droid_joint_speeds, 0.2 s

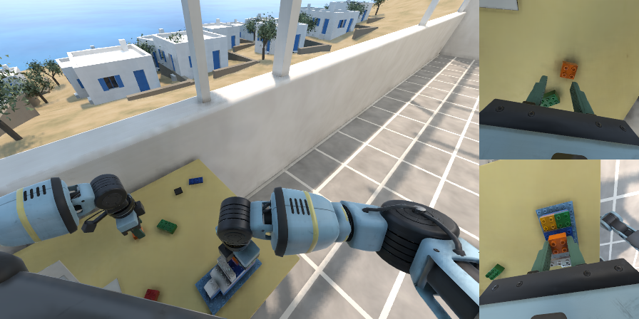R joints 89 5 -95 101 66 -88 -45, 347 53 100, 1 -1 -100, -61 -79 0, 30. L joints 55 71 -59 110 66 -74 -10, 387 401 56, 0 0 -100, 74 67 0, 46. Torso joints 447. Base. Head 10 44. Camera 171 15 646, 71 13 -69, 18 -98 0

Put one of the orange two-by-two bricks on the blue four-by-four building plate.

[-0.11, -0.01, -0.09, -0.12, -0.12, 0.12, -0.05, 1.00, -0.01, 0.01, 0.00, 0.00, 0.00, 0.01, 0.00, 0.59, 0.000, 0.000, 0.000, 0.00, 0.00, 0.00]
